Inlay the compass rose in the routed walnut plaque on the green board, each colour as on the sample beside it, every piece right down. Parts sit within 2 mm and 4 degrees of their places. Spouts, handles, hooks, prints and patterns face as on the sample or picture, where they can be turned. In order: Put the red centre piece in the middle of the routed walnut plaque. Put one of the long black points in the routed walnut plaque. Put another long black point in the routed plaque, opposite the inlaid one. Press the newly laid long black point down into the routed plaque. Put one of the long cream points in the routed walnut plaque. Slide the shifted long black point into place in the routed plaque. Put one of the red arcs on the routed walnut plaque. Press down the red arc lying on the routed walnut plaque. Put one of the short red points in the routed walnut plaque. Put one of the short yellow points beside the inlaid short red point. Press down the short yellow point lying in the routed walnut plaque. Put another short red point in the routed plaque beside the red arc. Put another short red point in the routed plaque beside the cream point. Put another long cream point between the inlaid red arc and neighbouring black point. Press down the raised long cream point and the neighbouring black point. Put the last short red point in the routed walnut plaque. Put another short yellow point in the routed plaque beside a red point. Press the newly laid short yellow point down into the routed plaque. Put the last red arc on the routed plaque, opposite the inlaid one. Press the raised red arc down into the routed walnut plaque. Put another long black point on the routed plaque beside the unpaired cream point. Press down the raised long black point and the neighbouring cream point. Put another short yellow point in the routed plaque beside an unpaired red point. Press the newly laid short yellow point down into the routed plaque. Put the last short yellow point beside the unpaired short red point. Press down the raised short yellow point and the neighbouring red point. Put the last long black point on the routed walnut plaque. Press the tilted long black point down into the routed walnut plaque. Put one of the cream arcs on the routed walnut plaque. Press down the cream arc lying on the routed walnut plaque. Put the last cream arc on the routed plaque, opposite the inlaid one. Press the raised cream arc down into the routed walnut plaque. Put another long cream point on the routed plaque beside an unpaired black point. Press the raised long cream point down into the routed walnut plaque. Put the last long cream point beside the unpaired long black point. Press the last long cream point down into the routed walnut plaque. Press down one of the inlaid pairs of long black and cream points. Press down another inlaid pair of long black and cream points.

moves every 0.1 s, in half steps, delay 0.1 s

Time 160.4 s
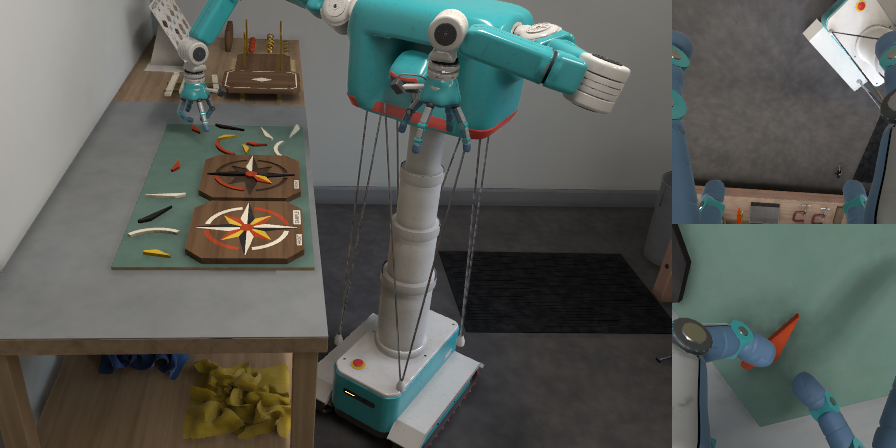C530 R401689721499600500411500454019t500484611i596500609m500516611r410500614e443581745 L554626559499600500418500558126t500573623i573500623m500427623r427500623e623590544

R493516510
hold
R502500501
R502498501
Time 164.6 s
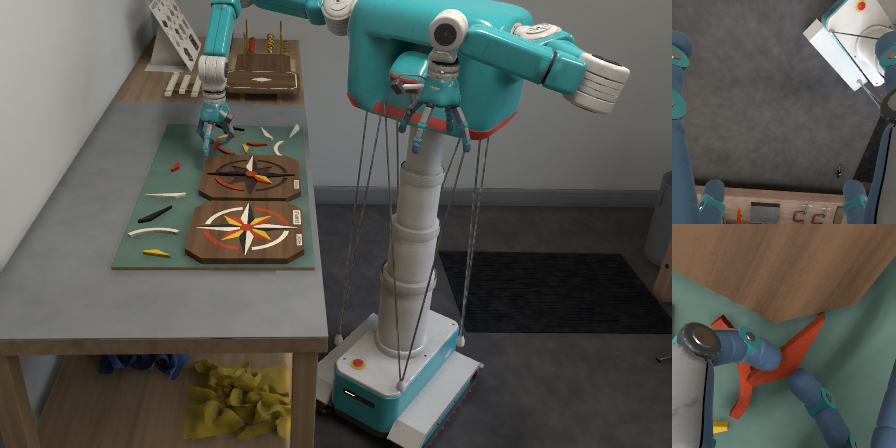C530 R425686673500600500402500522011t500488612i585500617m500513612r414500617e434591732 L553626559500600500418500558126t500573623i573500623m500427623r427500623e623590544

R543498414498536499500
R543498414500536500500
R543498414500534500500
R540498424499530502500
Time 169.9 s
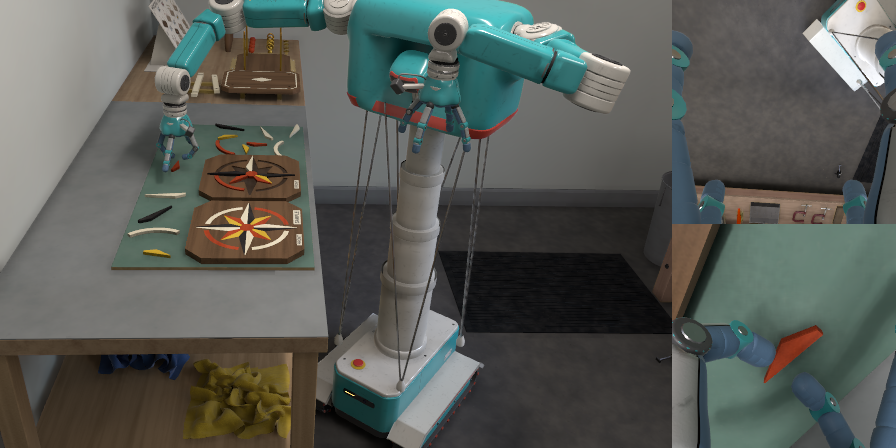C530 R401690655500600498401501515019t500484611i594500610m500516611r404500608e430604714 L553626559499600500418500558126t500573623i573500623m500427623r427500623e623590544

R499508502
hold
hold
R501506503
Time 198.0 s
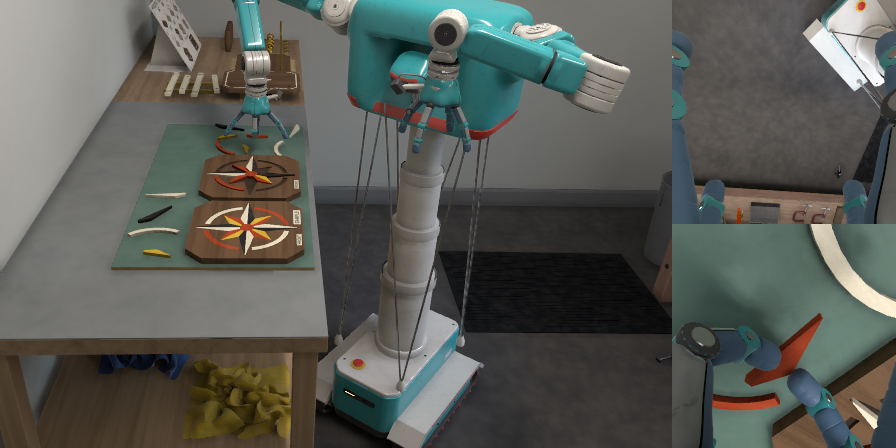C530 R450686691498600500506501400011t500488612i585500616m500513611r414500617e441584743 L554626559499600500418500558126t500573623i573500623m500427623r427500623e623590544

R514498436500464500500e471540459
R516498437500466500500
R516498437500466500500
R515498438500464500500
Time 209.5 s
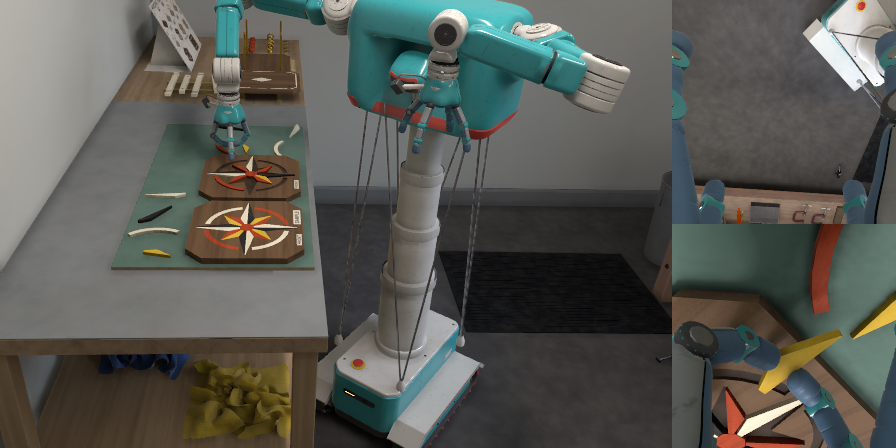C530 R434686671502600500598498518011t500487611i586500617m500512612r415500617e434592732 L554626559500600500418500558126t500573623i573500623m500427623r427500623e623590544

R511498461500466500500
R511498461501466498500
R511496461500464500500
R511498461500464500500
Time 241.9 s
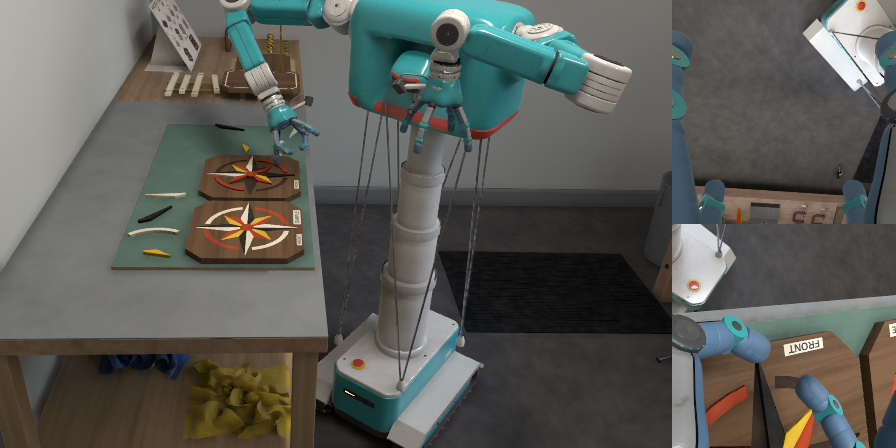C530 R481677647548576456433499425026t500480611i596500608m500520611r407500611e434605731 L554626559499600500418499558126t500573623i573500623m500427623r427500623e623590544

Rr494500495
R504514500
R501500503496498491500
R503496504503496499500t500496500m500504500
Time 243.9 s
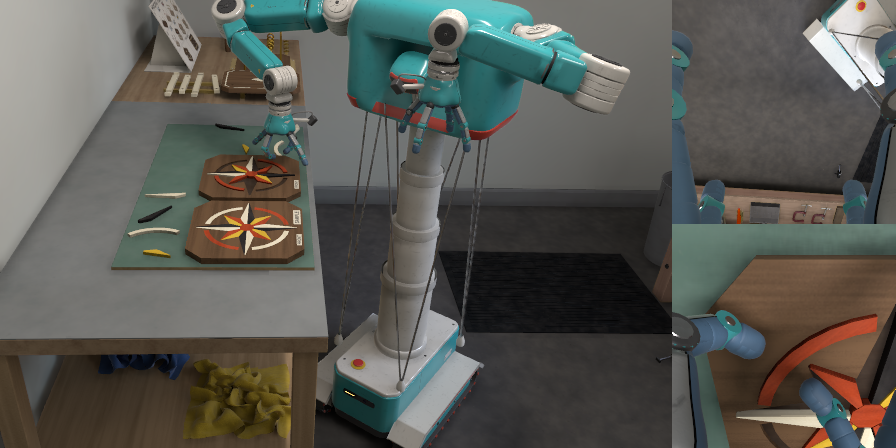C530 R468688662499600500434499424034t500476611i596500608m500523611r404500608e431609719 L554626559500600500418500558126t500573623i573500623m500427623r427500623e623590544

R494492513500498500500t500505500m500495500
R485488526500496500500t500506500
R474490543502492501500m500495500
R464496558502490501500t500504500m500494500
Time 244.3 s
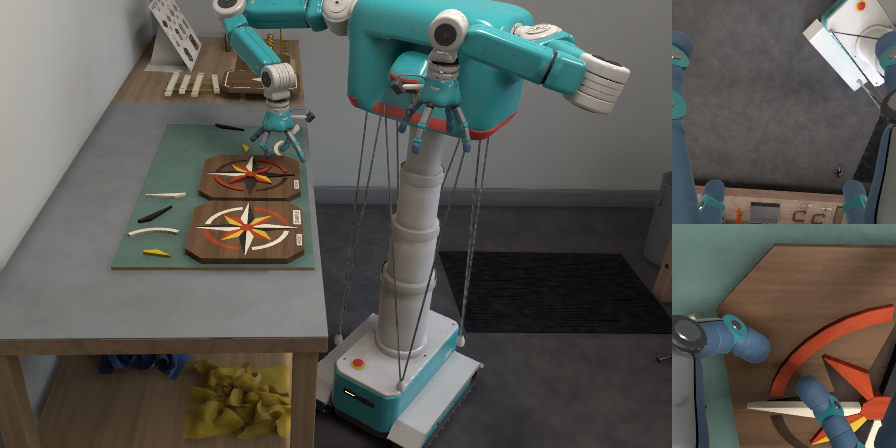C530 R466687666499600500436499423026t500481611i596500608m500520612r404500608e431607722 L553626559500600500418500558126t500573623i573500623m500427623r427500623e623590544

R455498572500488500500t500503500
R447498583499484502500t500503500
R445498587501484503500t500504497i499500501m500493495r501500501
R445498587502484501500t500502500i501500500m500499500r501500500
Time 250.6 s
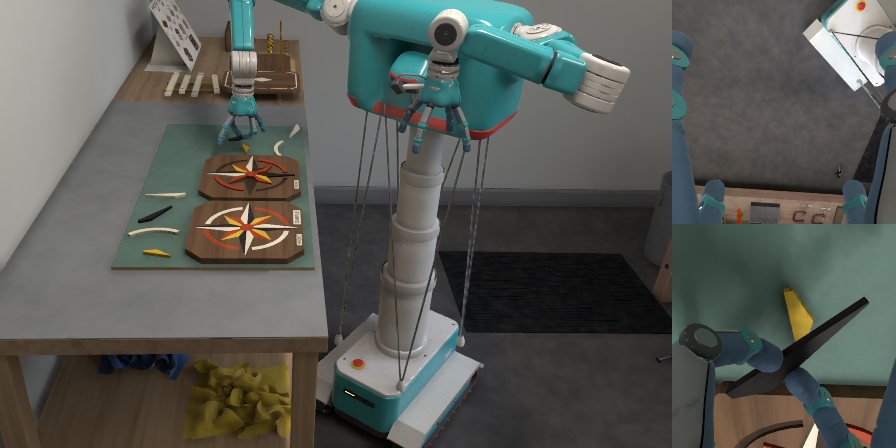C530 R440686688496600498578502438009t500489612i586500616m500511611r415500616e441584742 L554626559499600500418500558126t500573623i573500623m500427623r427500623e623590544

R519498453499464502500
R520498456500464500500
R519498453500462500500
R519498453499464502500
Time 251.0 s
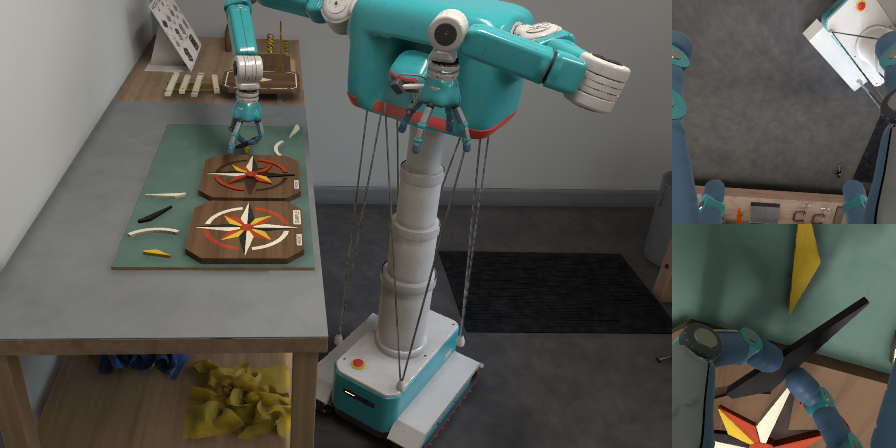C530 R445686677496600497593502463009t500489612i586500616m500511611r415500616e437590737 L554626559499600500418500558126t500573623i573500623m500427623r427500623e623590544

R519498453499464502500
R518498455502464501500
R518498455500464500500
R518498460499466502500
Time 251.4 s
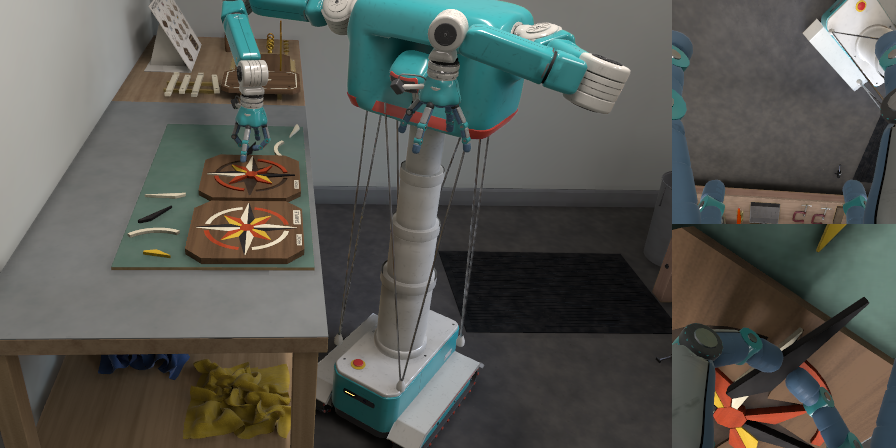C530 R449686667496600496599503490009t500489612i586500616m500511611r415500616e433597730 L554626559500600500418500558126t500573623i573500623m500427623r427500623e623590544

R514498467499472502500
R511502474500480500500
R508508484500486500500
R504512491500492500500
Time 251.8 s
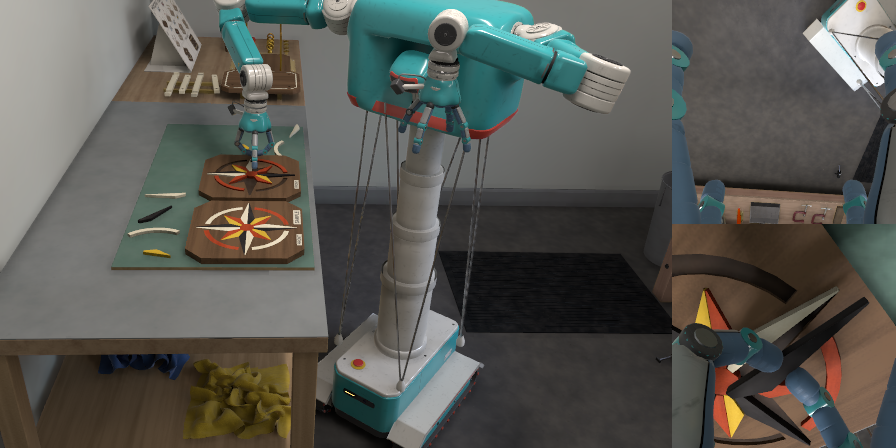C530 R452687659497600495599504512009t500489612i586500616m500511611r415500616e431602723 L554626559499600500418500558126t500573623i573500623m500427623r427500623e623590544

R504514497500496500500
R502508501
hold
hold
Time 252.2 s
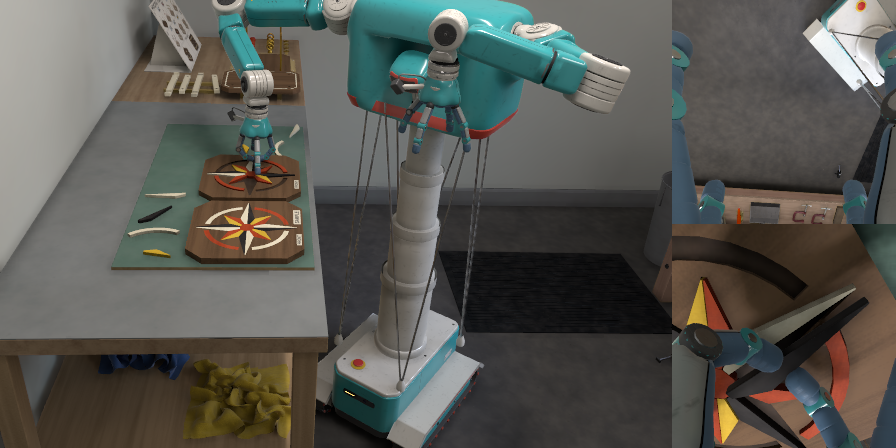C530 R452690658497600495599504516009t500489612i586500616m500511611r415500616e431605721 L553626559500600500418500558126t500573623i573500623m500427623r427500623e623590544

R502504501499500502500
R501512503500500504500
R501510503
R500504500
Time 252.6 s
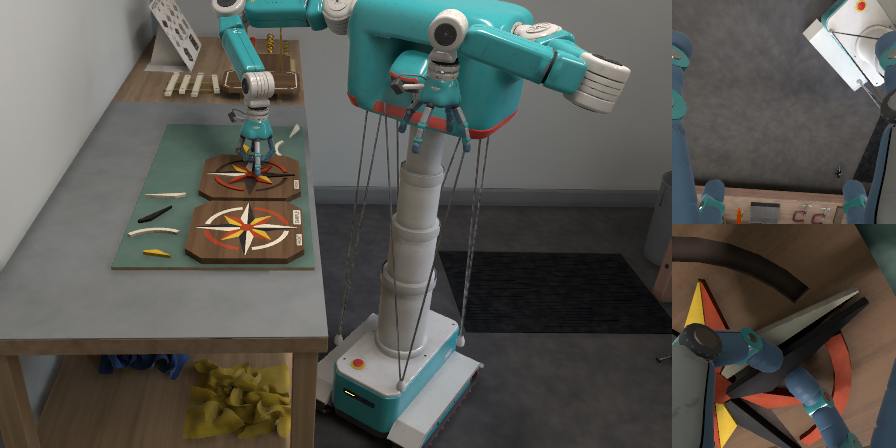C530 R452691658495600495599505516009t500489612i586500616m500511611r415500616e431606721 L554626559500600500418500558126t500573623i573500623m500427623r427500623e623590544

R498500499
R498498499
R498496499
R498496499
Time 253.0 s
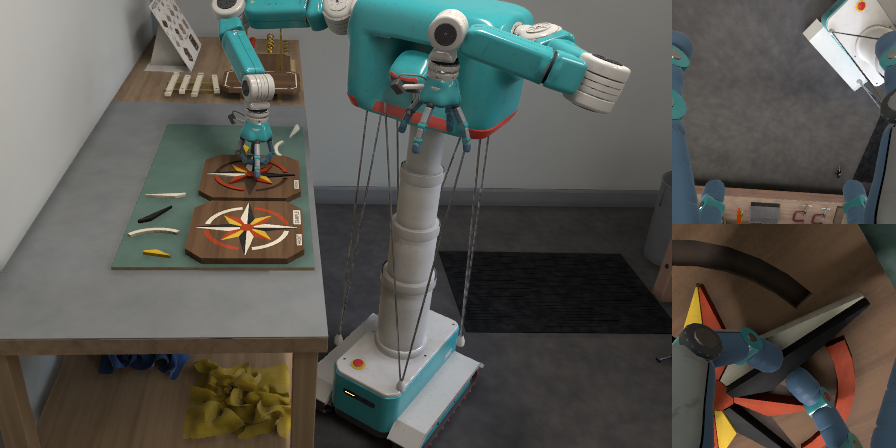C530 R452692657495600495598506516009t500489612i586500616m500511611r414500616e431606720 L554626559500600500418500558126t500573623i573500623m500427623r427500623e623590544

hold
R500500500
R500502500
R502504501
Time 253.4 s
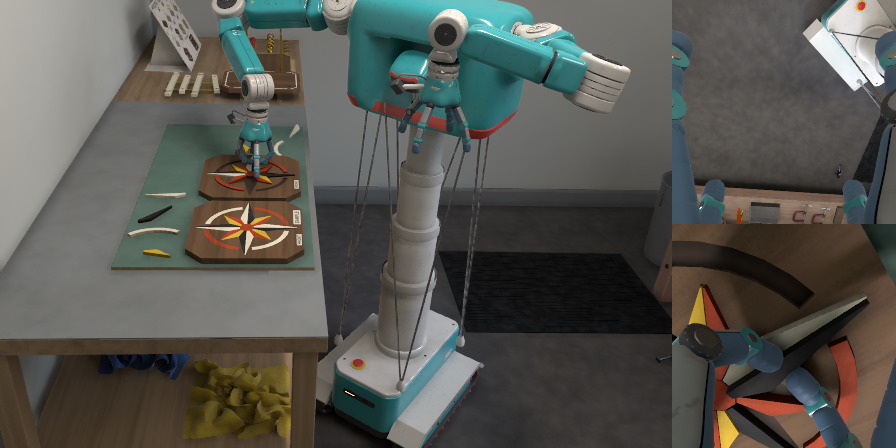C530 R452692657495600495598506516009t500489611i586500616m500511611r414500616e431607720 L554626559500600500418500558126t500573623i573500623m500427623r427500623e623590544

hold
hold
hold
hold
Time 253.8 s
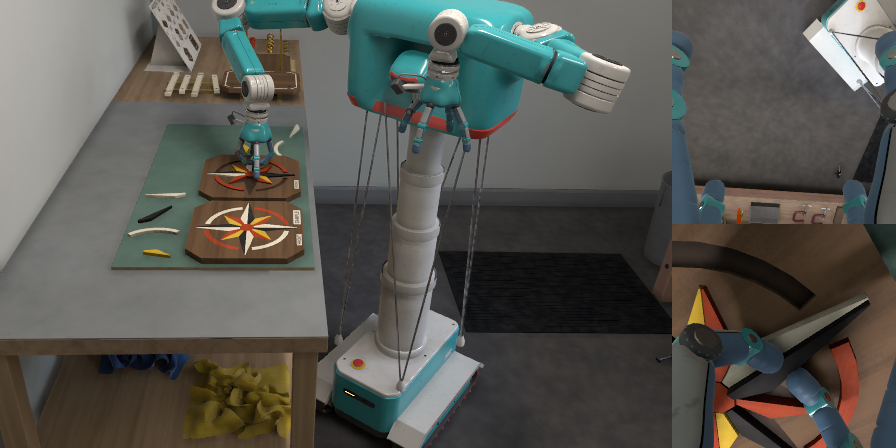C530 R452693657495600495599506516009t500490611i586500616m500512612r414500616e431607720 L554626559499600500418500558126t500573623i573500623m500427623r427500623e623590544

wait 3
Rt500501499m500497498
Rt500501500m500499500
Rt500499500m500501500r500500501
Rt500497500m500503500r501500500
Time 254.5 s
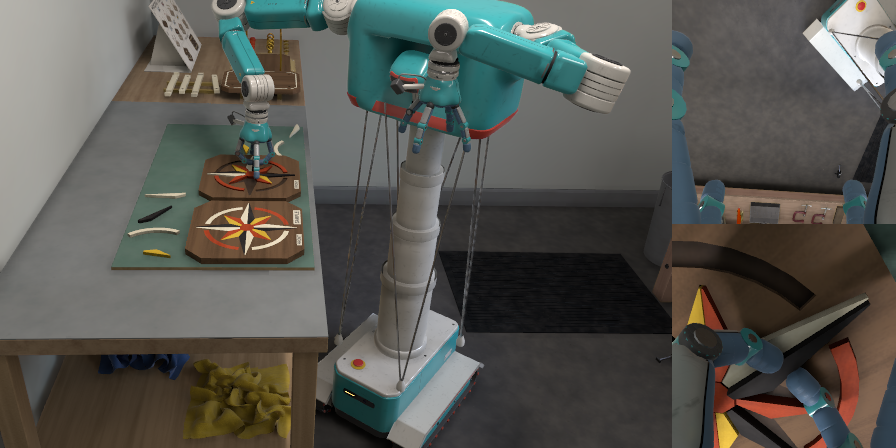C530 R452693657495600495599506516009t500490611i586500616m500512612r414500616e431607720 L554626559500600500418500558126t500573623i573500623m500427623r427500623e623590544

Rr501500500
Rr500500499
Rr501500500
Rt500498501r501500501
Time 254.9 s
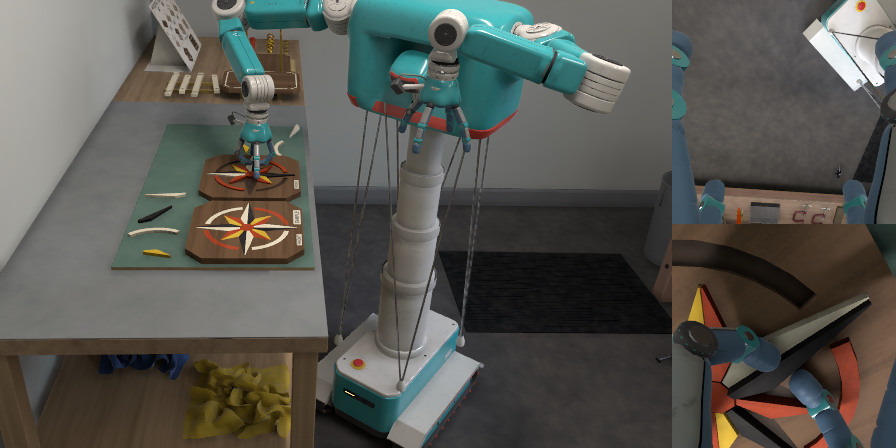C530 R452693657495600495599506516013t500487610i586500616m500514612r413500615e431607720 L554626559500600500418500558126t500573623i573500623m500427623r427500623e623590544

R499498502
Rr502500502
Rr503500502
hold
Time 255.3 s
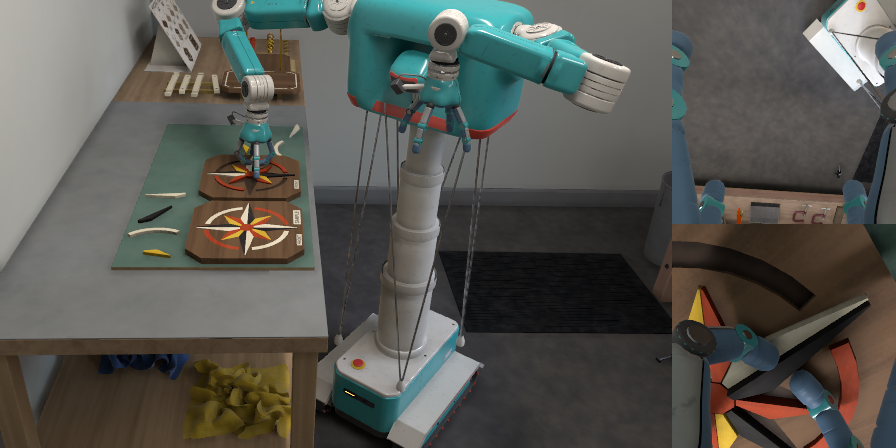C530 R452693657495600495599506516015t500487611i586500616m500515612r412500615e431607720 L554626559500600500418500558126t500573623i573500623m500427623r427500623e623590544

Rr503500502
Rr503500502
Rt500499501
hold
Rr504500502
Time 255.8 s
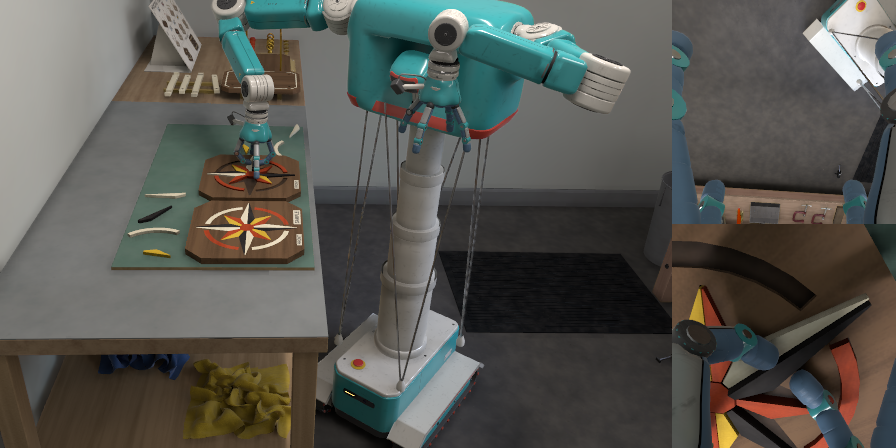C530 R452693657495600495598506516015t500486611i586500616m500515612r413500615e431607720 L554626559499600500418500558126t500573623i573500623m500427623r427500623e623590544

hold
hold
Rr503500502
hold
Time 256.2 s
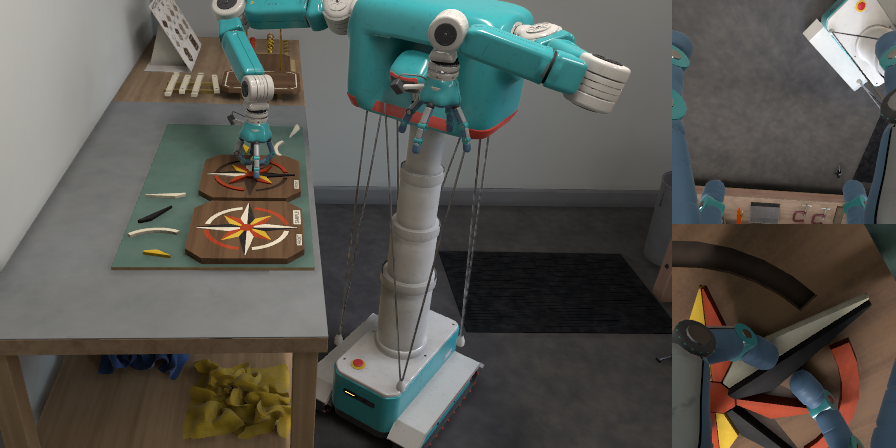C530 R452693657495600495598506516015t500486611i586500616m500515612r414500615e431607720 L554626559499600500418500558126t500573623i573500623m500427623r427500623e623590544

Rt500500501
Rt500496501i501500500m500503500
R501494503t500492501i505500496m500505500r499500500
R501486503503500499500t500491501i508500494r494500496
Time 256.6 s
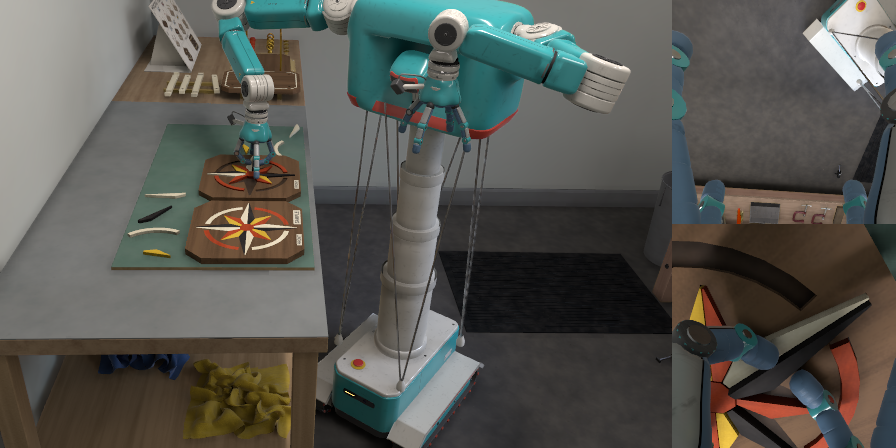C530 R452693657495600495599506516016t500486611i586500616m500515612r414500616e431607720 L554626559499600500418500558126t500573623i573500623m500427623r427500623e623590544

R500476513513500502500t500496500i508500494r493500495
R497470528523500503500t500500499r492500494
R497470537532500503500t500502499i504500497
R497472537534500504500
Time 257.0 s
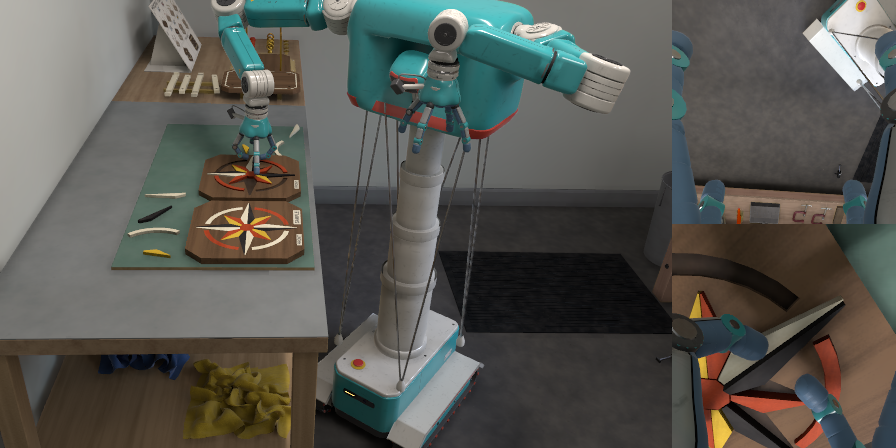C530 R451689661494600504598505517027t500479612i595500610m500519612r407500611e431604719 L554626559500600500418500558126t500573623i573500623m500427623r427500623e623590544

R499472533534500504500r499500499
R498470530537502503500
R498472526537502503500e495500462
R498472521536500504500e495498457
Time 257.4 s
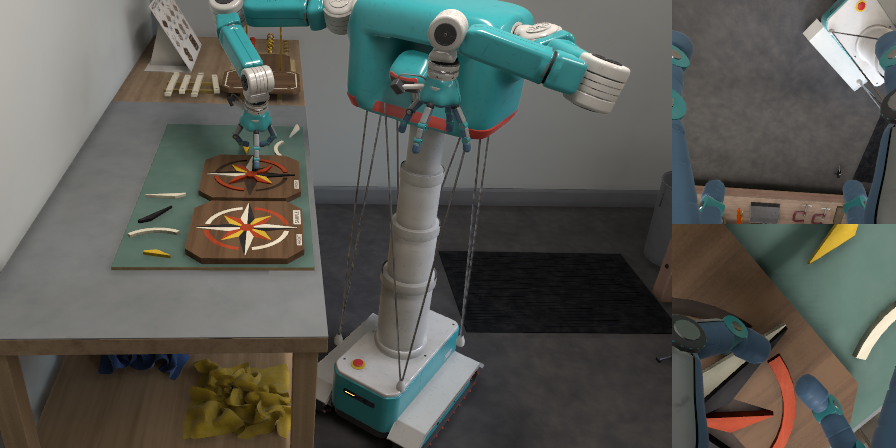C530 R451682669492595531599503517026t500480611i596500609m500519612r404500609e430603714 L554626559500600500418500558126t500573623i573500623m500427623r427500623e623590544

R501472516536500504500e496508458
R501474512534502504500e499512457
R502482505532502503500e499508453
R500490500528500503500e501500445
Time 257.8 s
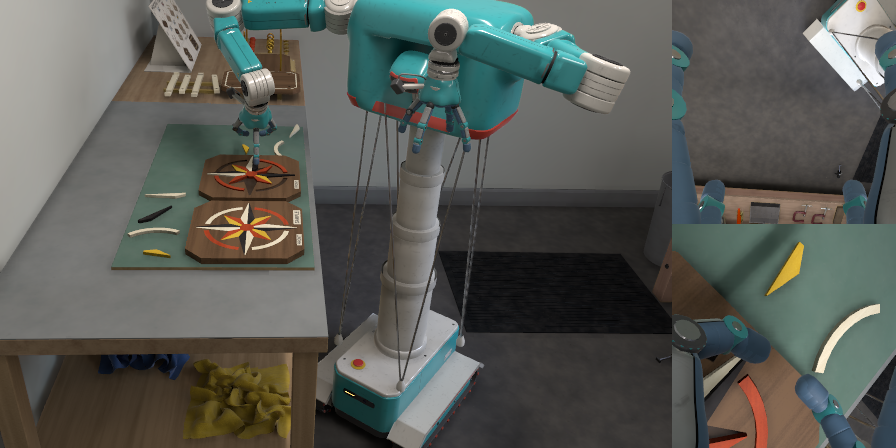C530 R450677673489583555599501517026t500480611i596500609m500519612r404500609e429604705 L553626559499600500418500558126t500573623i573500623m500427623r427500623e623590544

R501500498517500502500e501498462
R502506501e501494480
R500510504e501496489
R500512504502500501500e500498491
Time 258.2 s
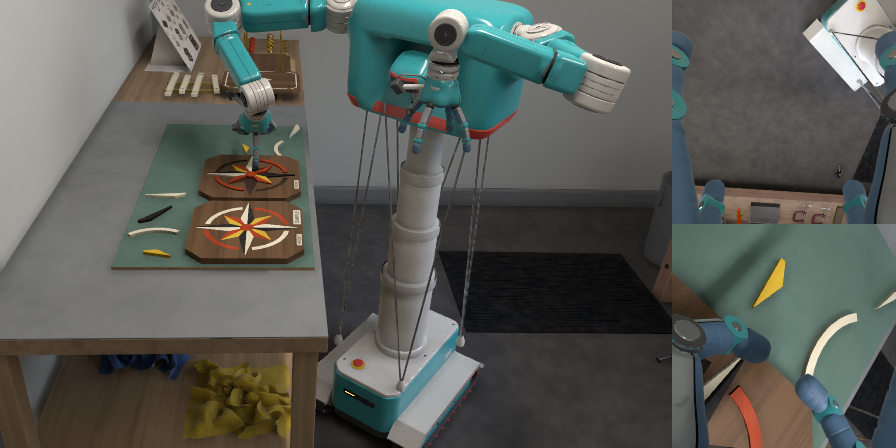C530 R450676673489574566599500516026t500480611i596500609m500519612r404500609e429604696 L553626559499600500418500558126t500573623i573500623m500427623r427500623e623590544

R501514507504500500500
R501520507
R500520509507500499500
Rr499500499
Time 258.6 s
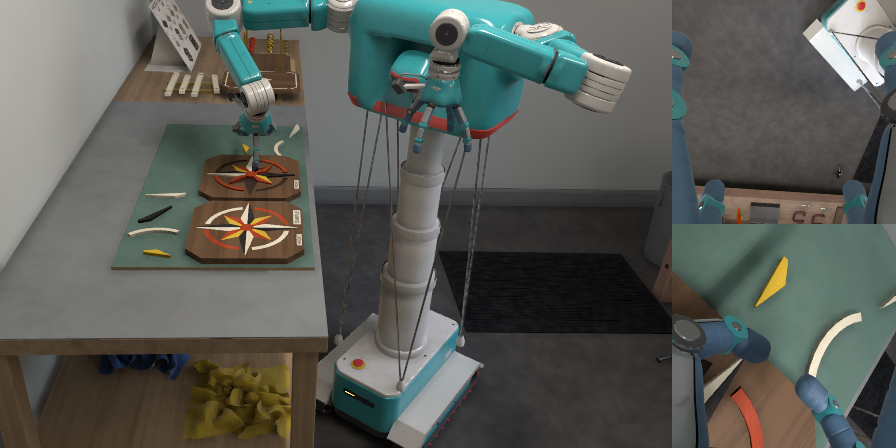C530 R450677673488576564599501516026t500480611i596500609m500519612r405500609e429602696 L554626559499600500418500558126t500573623i573500623m500427623r427500623e623590544

hold
Rr499500499
hold
R501504503511500501500
R501494503509500500500r498500498
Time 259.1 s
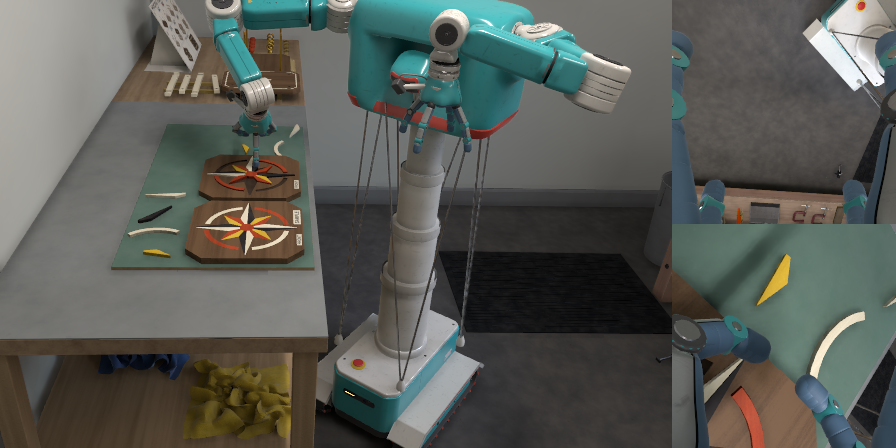C530 R450678673489577563599501516026t500480611i596500609m500519612r405500609e429602697 L554626559499600500418500558126t500573623i573500623m500427623r427500623e623590544

R496488516
R494488530
R496496527r500500501
R498506513
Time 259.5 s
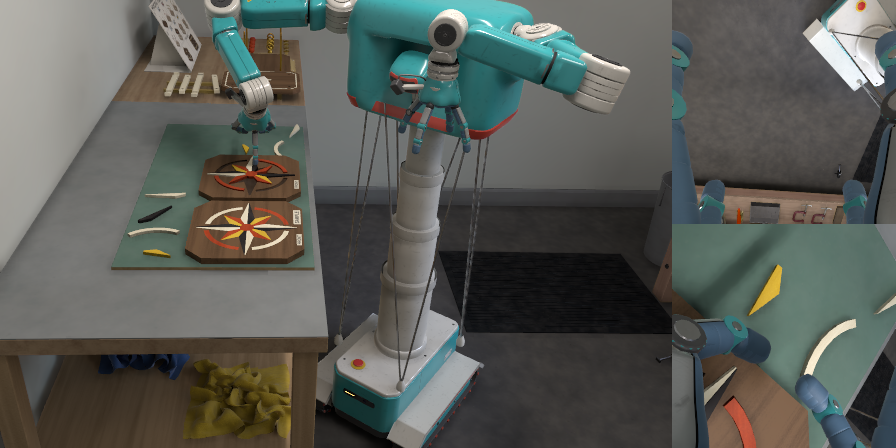C530 R449676676489575565599500516026t500480611i596500609m500519612r403500607e429601699 L554626559500600500418500558126t500573623i573500623m500427623r427500623e623590544

R500510504
R501510503502500501500
R501516507506500501500r502500502
R499522511r502500502
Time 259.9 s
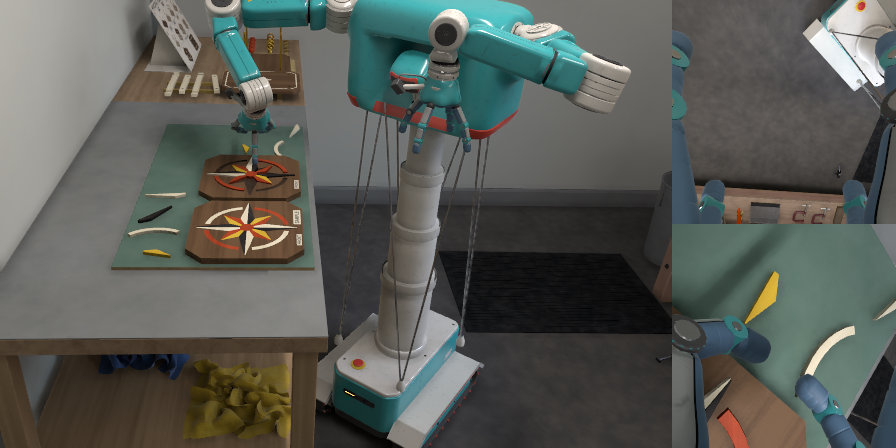C530 R449677678488575565599501517026t500480611i596500609m500519612r404500609e429602700 L554626559499600500418500558126t500573623i573500623m500427623r427500623e623590544

R500522509509500500500
hold
hold
hold
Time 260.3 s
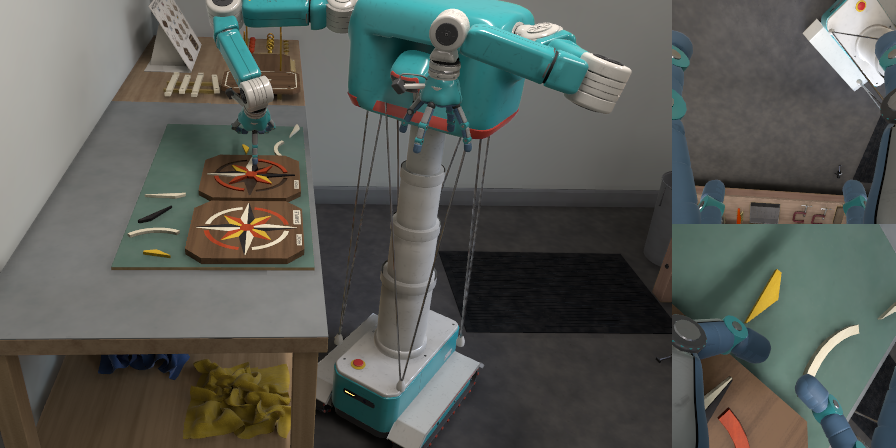C530 R449678678488577563599501517026t500480611i596500609m500519612r404500609e429601702 L554626559499600500418500558126t500573623i573500623m500427623r427500623e623590544

R500504504512500499500r502500501
R497492501509500500500r502500501
R486488497r501500500
R477490497r500500499
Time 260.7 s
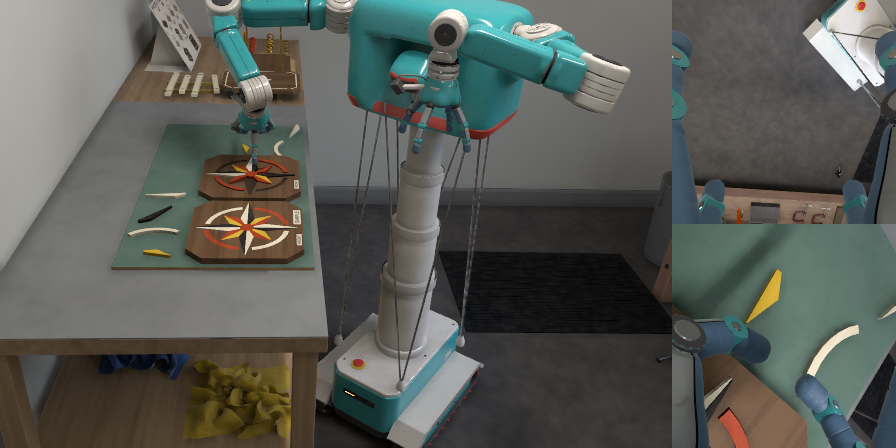C530 R449677678489577563599500516026t500480611i596500609m500519612r407500611e429601702 L553626559500600500418500558126t500573623i573500623m500427623r427500623e623590544

R484498501r495500495
R495506502r495500495
R501508503503500499500
R500510504
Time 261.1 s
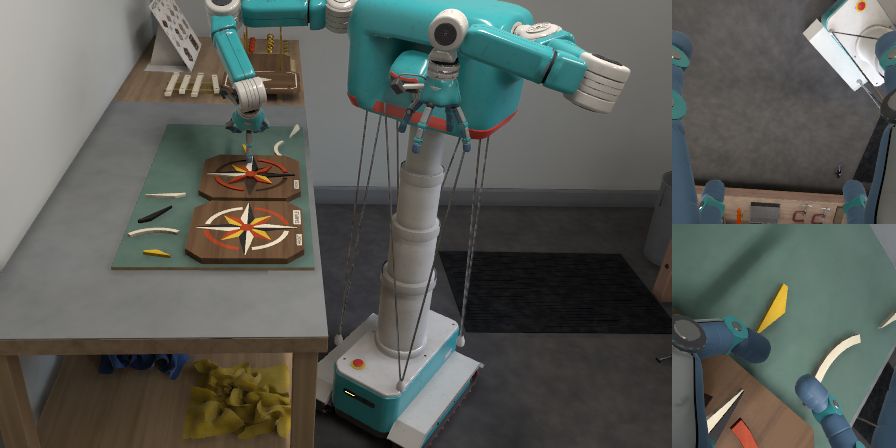C530 R445677677489575565599501517026t500480611i596500609m500520612r409500613e429601701 L553626559500600500418500558126t500573623i573500623m500427623r427500623e623590544

R501516507506500501500r494500494
R500522509508500502500r493500494
Rr492500493
Rr492500492
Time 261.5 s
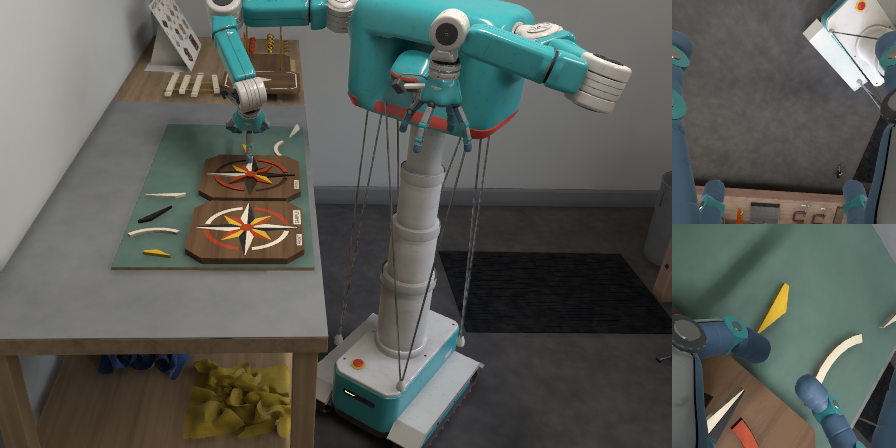C530 R445677677488575565599501517026t500480611i596500609m500520612r409500613e429601702 L554626559499600500418500558126t500573623i573500623m500427623r427500623e623590544

Rr492500492
R499520506r492500491
R500518504r491500491
R499506502511500501500r490500490
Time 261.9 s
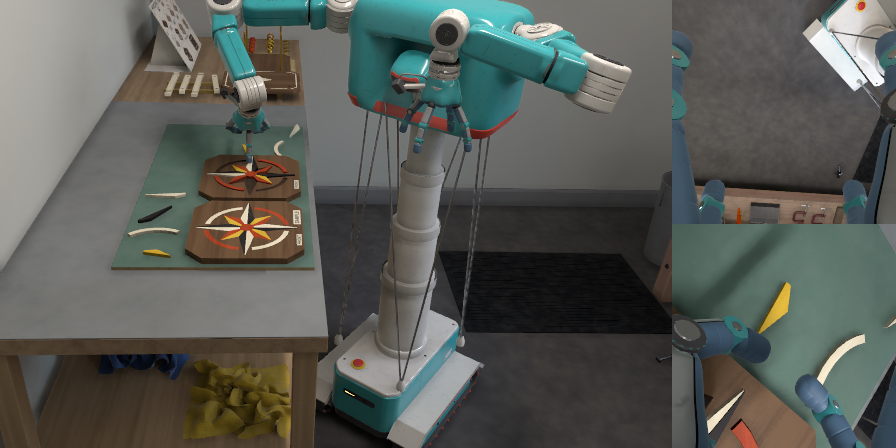C530 R445678678488577563599501517026t500480611i596500609m500520612r409500613e429601703 L554626559499600500418500558126t500573623i573500623m500427623r427500623e623590544

R501492498505500498500r490500489
R501488498492500498500r490500489
R502488501477500497500t500504500m500497499r496500495
R503488508469500496500t500504498i499500500m500493496r501500501
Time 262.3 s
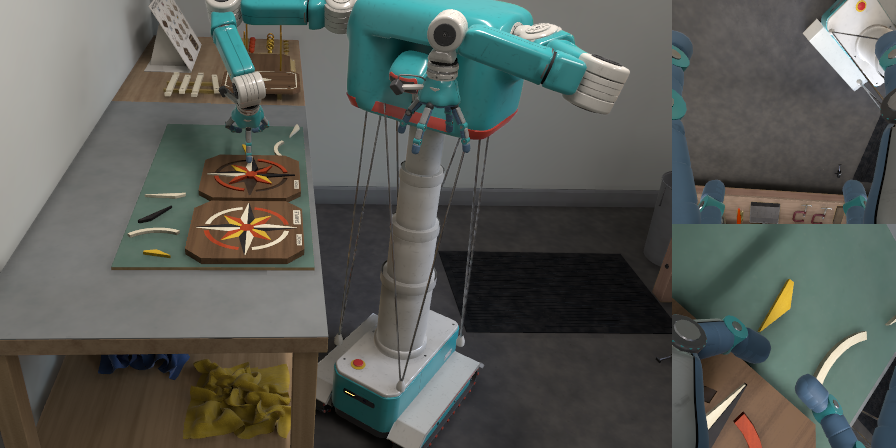C530 R445677677490581558599501517026t500480611i596500609m500519612r402500607e429599705 L553626559500600500418500558126t500573623i573500623m500427623r427500623e623590544

R500490513465498494500t500503500i500500499m500497500
R496502521463496493500t500504497i499500500m500493496r501500501
R495514529463494493500t500509495i497500503m500487492r503500502
R495522538463492493500t500500501i500500501m500501501r498500498
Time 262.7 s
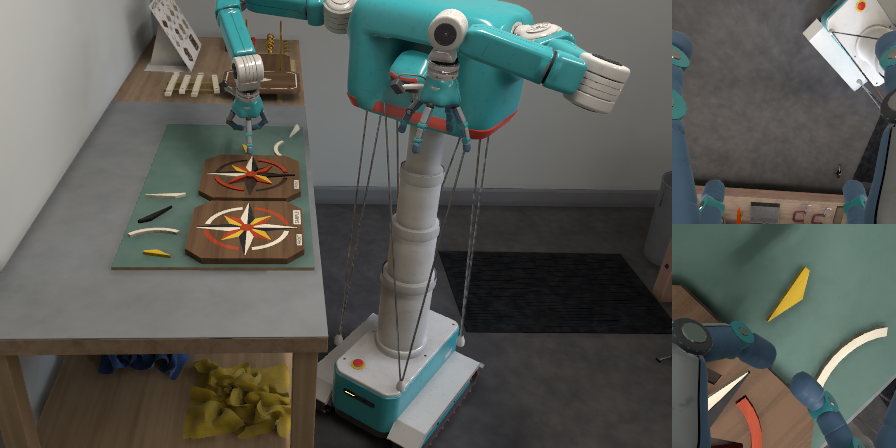C530 R445677680493594534598500519015t500485609i595500609m500513609r405500610e431592720 L553626559500600500418500558126t500573623i573500623m500427623r427500623e623590544

R495526542465490494500t500497503i501500500
R496530540463490493500i502500498r498500498
R496536534464492491500r497500497
R496540527470494492500m500502501r497500497
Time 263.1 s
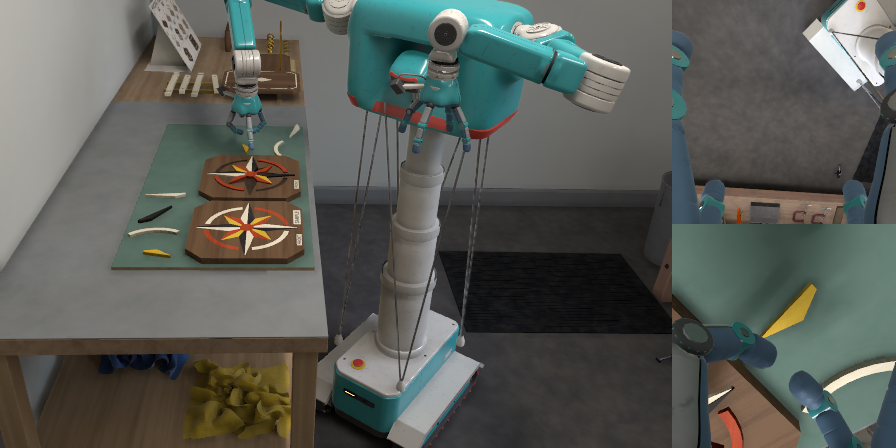C530 R443684688498600507597500526017t500484611i595500609m500515610r407500611e438584737 L554626559500600500418500558126t500573623i573500623m500427623r427500623e623590544

R496540518476496495500i502500498r497500497
R499532511486498497500i503500497
R501520507
R501508503
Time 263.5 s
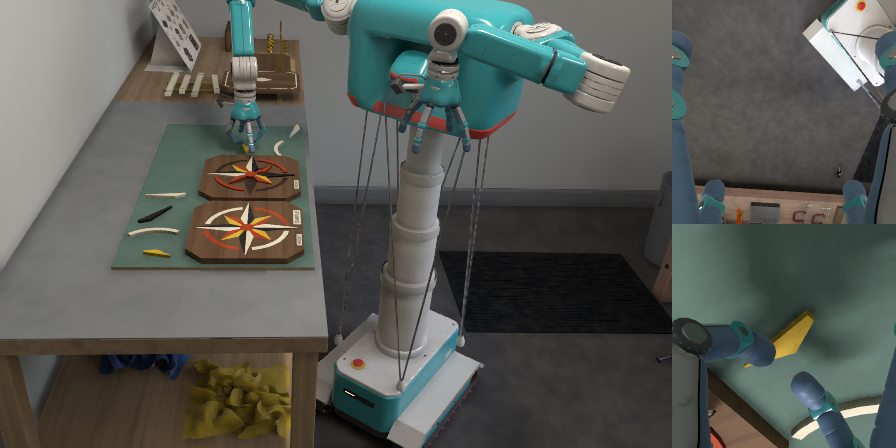C530 R443692691501600493596501529019t500484611i594500611m500516611r408500612e440583742 L553626559500600500418500558126t500573623i573500623m500427623r427500623e623590544

hold
hold
hold
R500506500
R500514500
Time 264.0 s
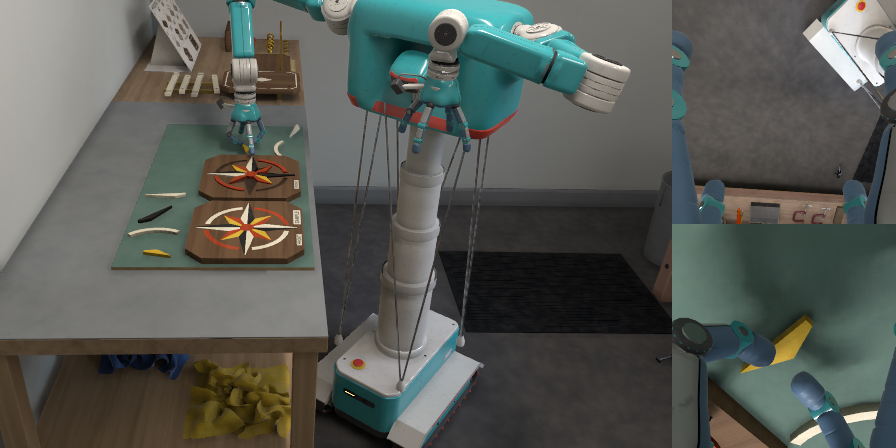C530 R443693691501600493596501528019t500484611i594500611m500516611r408500612e440584742 L554626559500600500418500558126t500573623i573500623m500427623r427500623e623590544

R499516502
R501512503r497500497
R502508501r498500498
Rr498500498
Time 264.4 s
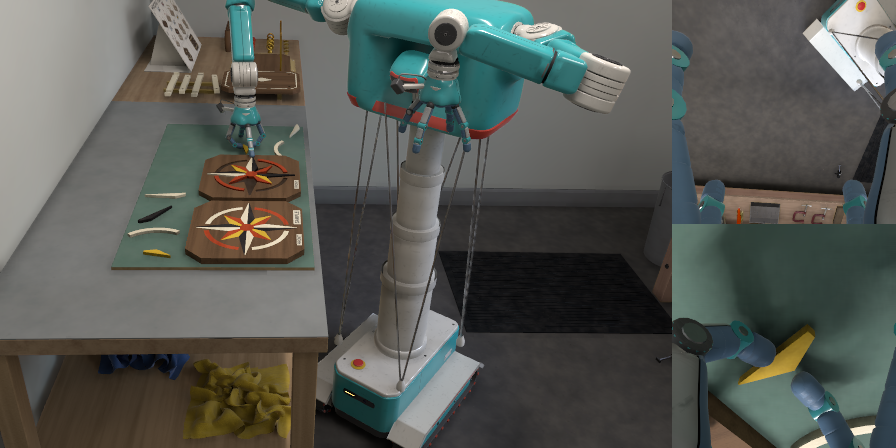C530 R442696691501600492596501528019t500484611i594500611m500516611r405500610e439586741 L554626559499600500418500558126t500573623i573500623m500427623r427500623e623590544

Ri502500498r498500498
Rt500504500i502500498m500496500r499500499
Rt500505500m500495500
Rt500505500
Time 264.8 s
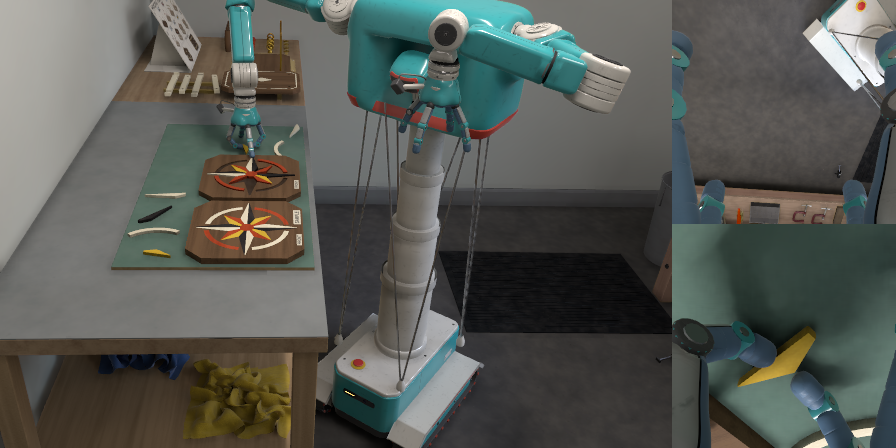C530 R442696691501600492596501528016t500486611i595500610m500515611r403500608e439586741 L554626559499600500418500558126t500573623i573500623m500427623r427500623e623590544

Rt500505500m500495500
Rt500501499m500498499
Rt500502498i499500500m500496497r502500502
Ri498500502r504500503
Ri497500502r505500504
Ri497500502r506500505
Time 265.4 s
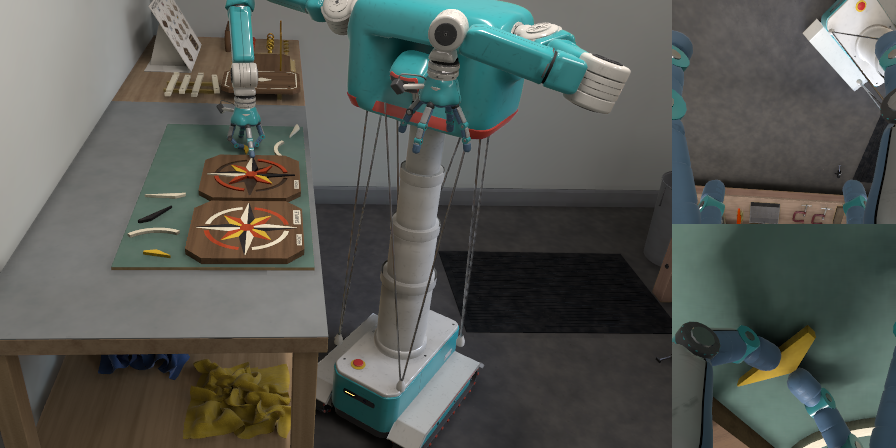C530 R442696691501600492596501528011t500488611i594500611m500513611r403500608e439586741 L554626559499600500418500558126t500573623i573500623m500427623r427500623e623590544

hold
Ri495500504r505500504
hold
R502492501
